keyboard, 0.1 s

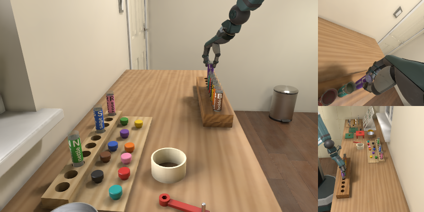R 227 239 1034, 0 100 0, -53 0 85, 19, tips 16 30 124, 24 65 125, 7 63 125. Base. Camera 394, -1 39 92, 100 1 0

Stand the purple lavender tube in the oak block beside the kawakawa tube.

> f4 x14
